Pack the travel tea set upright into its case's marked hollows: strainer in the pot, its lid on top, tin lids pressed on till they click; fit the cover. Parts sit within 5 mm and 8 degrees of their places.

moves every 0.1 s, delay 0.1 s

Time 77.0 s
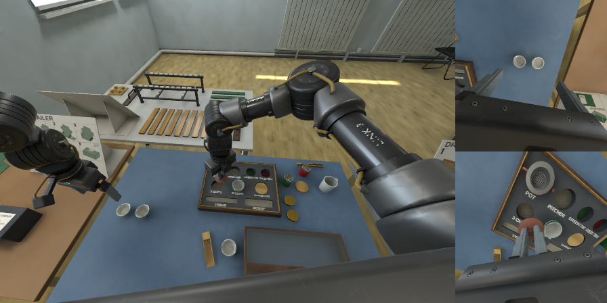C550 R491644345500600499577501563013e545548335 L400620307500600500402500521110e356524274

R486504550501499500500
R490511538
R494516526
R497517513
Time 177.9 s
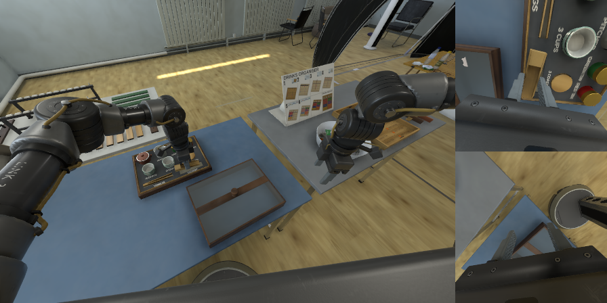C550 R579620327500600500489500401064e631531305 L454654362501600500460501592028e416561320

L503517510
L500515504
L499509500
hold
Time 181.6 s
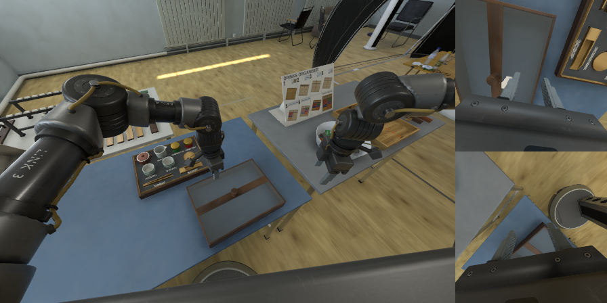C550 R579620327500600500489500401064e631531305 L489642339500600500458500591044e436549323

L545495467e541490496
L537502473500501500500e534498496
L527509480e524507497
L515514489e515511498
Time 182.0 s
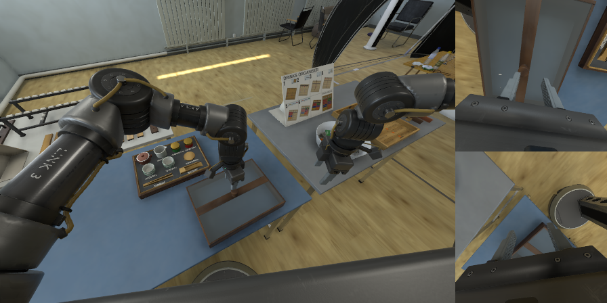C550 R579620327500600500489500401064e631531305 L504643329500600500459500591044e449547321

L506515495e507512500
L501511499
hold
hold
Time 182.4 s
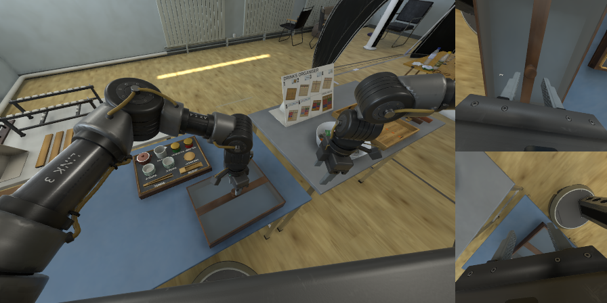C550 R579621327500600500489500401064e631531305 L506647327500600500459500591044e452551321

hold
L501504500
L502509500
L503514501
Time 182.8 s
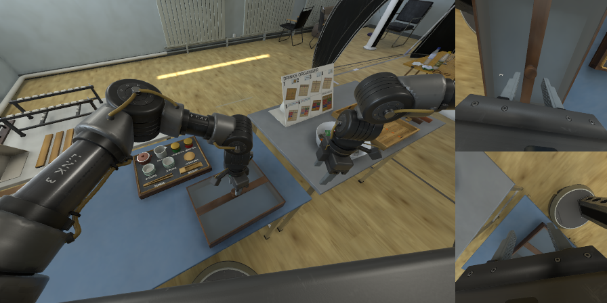C550 R579621327500600500489500401064e631531305 L506649327500600500459500591044e452553321

L503517502
L502517501
L501515500
L500510500
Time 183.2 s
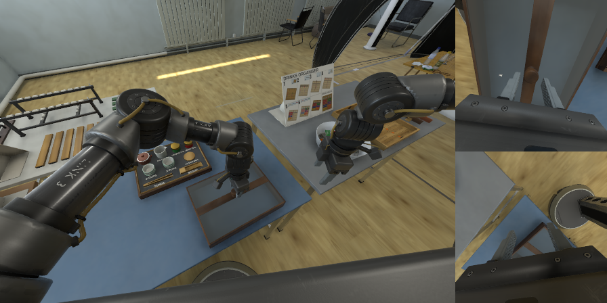C550 R579621327500600500489500401064e631531305 L507655328500600500459500591044e454557320

L500507499
hold
L500501500
hold
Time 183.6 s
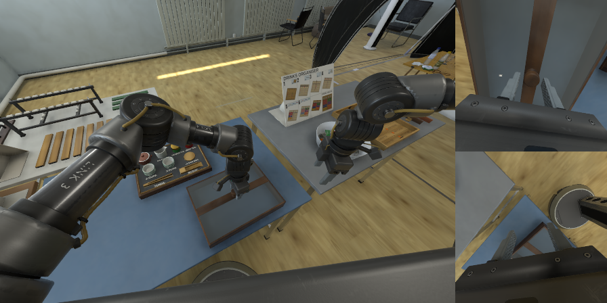C550 R579621327500600500489500401064e631531305 L507657328500600500459500591044e454559320

L500500500500500500474
hold
hold
hold
hold
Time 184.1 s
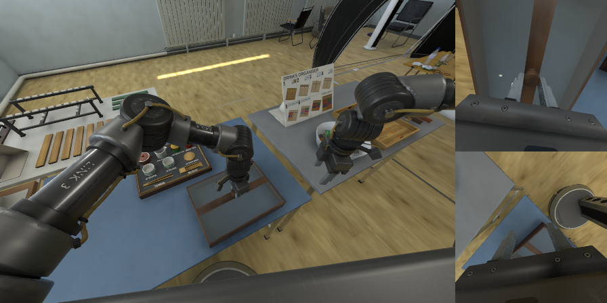C550 R579621327500600500489500401064e631531305 L507657328500600500459500591029e454559320

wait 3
L499492500
L497484502
L487474508
L476467514
L463466521
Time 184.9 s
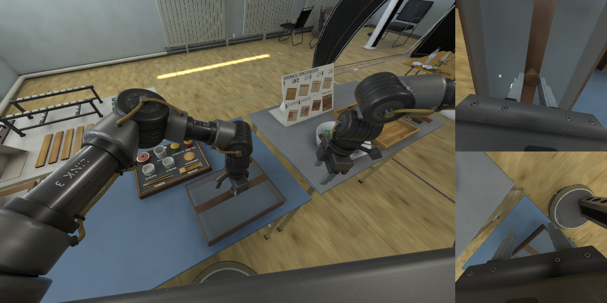C550 R579621326500600500489500401064e631531305 L504651330500600500460500591029e449553321

L455469525e461473503
L450474528e460474501
L450477529
L450479529500500500500
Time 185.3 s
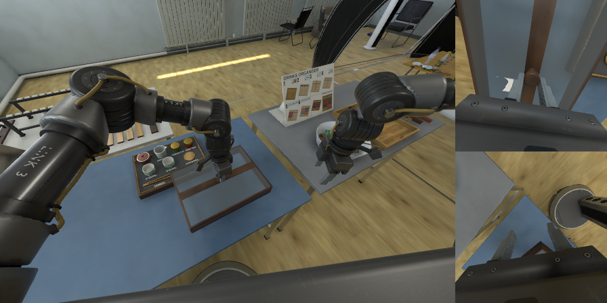C550 R579620326500600500489500401064e631531305 L487639340500600500460500592029e433543322

L449481530
L448483530500500501500
L448485531
L448486530
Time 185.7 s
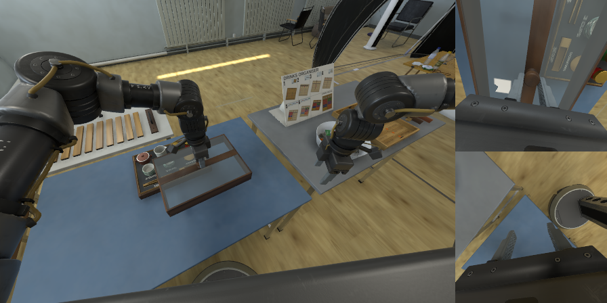C550 R579620327500600500489500401064e631531305 L467633351500600499461501592029e419538320

L448488530e477490494
L447490531e482493495
L448493531e486496496
L450496530501500500500e491501498
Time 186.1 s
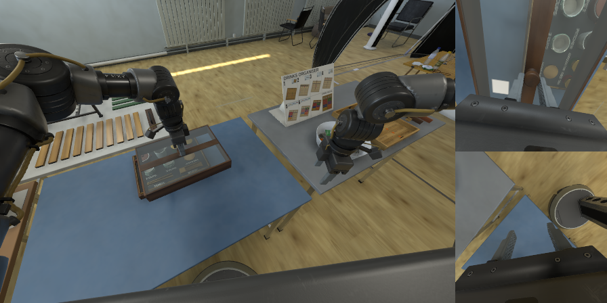C550 R579620327500600500489500401064e631531305 L447629364500600499461501592029e411536319

L453501528e496505500
L463510521
L475515514
L488517506
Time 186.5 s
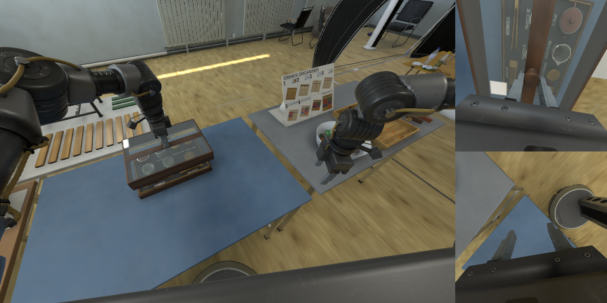C550 R579620326500600500489500401064e631531304 L430631374501600500461501592029e410540319

L496513502
L501507499
hold
L501498499
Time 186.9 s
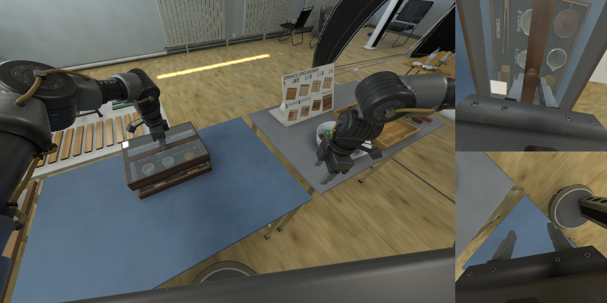C550 R579620326500600500489500401064e631531304 L428637375500600500461500592029e411543319

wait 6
L501497499
hold
L500497499
hold
hold
hold
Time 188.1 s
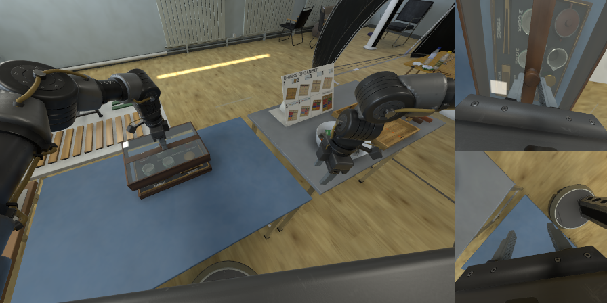C550 R579620326500600500489500401064e631531305 L428636374500600500461500592029e411542319

L501504500
L501510500500501501500
L502517499e504517502
L502520500500501500500
L502521500500501500500
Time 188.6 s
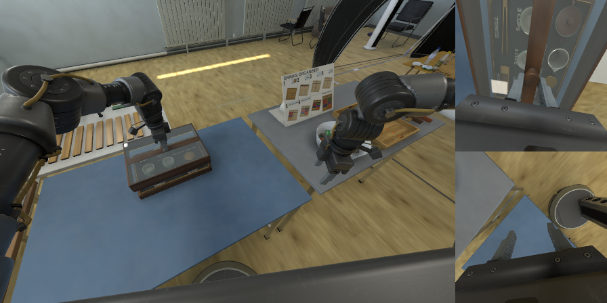C550 R579620327500600500489500401064e631531305 L428641375500600500462500592029e412548320

L501518500
L500513499
L500507499
L500503499
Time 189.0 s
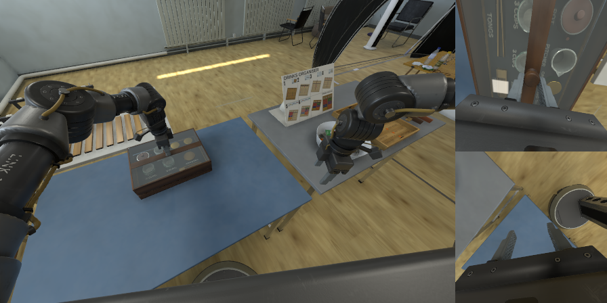C550 R579620326500600500489500401064e631531304 L429649375500600500462500593029e413553320

hold
hold
hold
L500500499500500500512
hold
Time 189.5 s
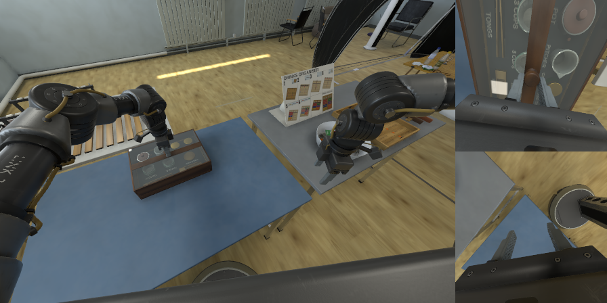C550 R579620326500600500489500401064e631531305 L429649375500600500462500593029e414553320

hold
hold
L500496500
L500490500
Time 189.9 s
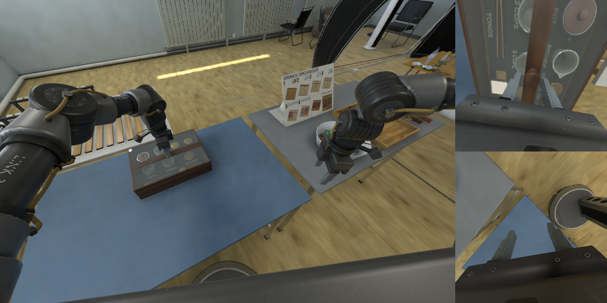C550 R579620327500600500489500401064e631531305 L429649375500600500462500593041e413553320

L499483500
L498478499
L492474495500500500539
L482472489
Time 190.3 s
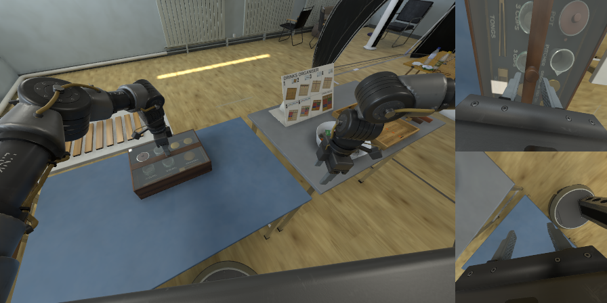C550 R579620327500600500489500401064e631531305 L428642375500600500462500593041e410547320

L471471484
L463469480500500499500
L460469478e457472478
L460471477
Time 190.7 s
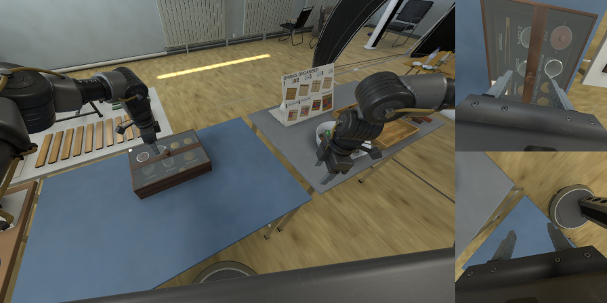C550 R579620327500600500489500401064e631531305 L417631368500600500462500593080e394537313

L465475480
L470479483
L478484487
L485490491
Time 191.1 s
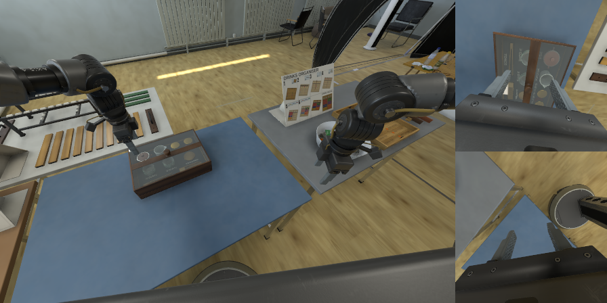C550 R579620327500600500489500401064e631531305 L402621360500600500462500593080e383531305

L491495495
hold
hold
hold
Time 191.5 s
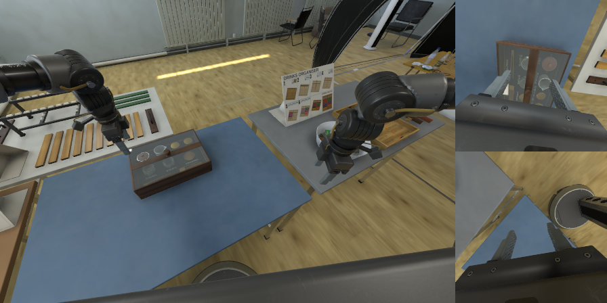C550 R579620327500600500489500401064e631531305 L400619359500600500462500593080e381530304

hold
hold
L499500500
hold
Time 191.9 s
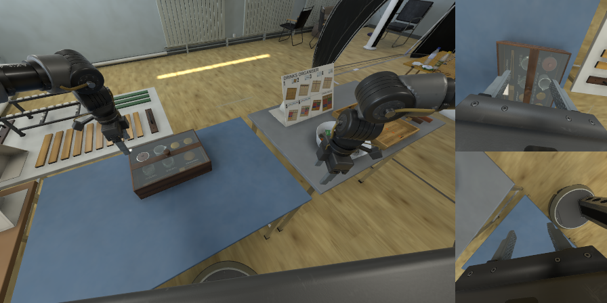C550 R579620327500600500489500401064e631531305 L400619359500600500462500593080e382530304

hold
hold
hold
L500500500
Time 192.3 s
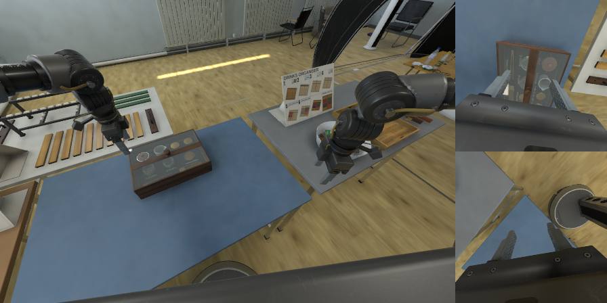C550 R579620327500600500489500401064e631531305 L400619359500600500462500593080e381530304

done
